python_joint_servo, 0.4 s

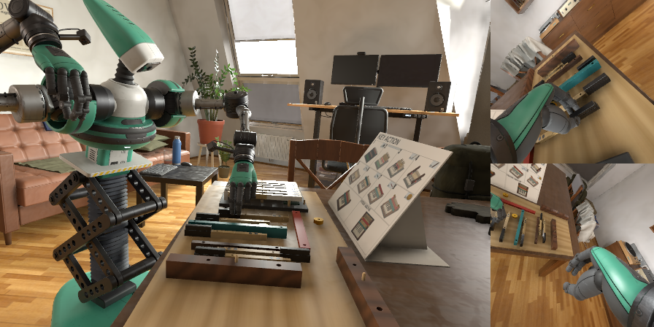R joints 141 97 -90 123 -90 90 -153, 421 -383 303, 1 0 -100, 100 -1 1, 21, tips 15 29 125, 24 65 126, 7 65 126, -10 40 66, -21 39 60. L joints 109 26 -111 84 100 -31 -4, 602 -22 39, 4 -5 -100, -53 85 -7, 9, tips 15 -34 125, 24 -57 126, 7 -58 126, -10 -40 66, -22 -39 59. Torso joints 161. Base. Camera 1084 -758 352, -52 83 -20, 84 54 5
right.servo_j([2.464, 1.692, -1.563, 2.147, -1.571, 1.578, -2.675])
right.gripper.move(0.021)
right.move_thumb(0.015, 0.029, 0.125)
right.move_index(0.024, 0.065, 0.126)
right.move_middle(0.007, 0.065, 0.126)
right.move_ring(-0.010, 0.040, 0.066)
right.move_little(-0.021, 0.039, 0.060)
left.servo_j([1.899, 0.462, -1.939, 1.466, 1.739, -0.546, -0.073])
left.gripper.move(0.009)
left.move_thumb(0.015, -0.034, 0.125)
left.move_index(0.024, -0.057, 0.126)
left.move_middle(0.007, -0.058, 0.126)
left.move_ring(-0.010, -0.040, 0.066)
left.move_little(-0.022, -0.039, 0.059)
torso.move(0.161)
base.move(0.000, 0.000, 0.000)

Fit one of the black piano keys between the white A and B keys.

right.move_ring(-0.010, 0.040, 0.065)
right.move_little(-0.022, 0.039, 0.059)
left.servo_j([1.908, 0.466, -1.935, 1.474, 1.739, -0.554, -0.068])
left.gripper.move(0.000)
left.move_thumb(0.017, -0.054, 0.118)
left.move_index(0.022, -0.050, 0.123)
left.move_middle(0.005, -0.049, 0.122)
left.move_ring(-0.010, -0.040, 0.061)
left.move_little(-0.021, -0.040, 0.056)
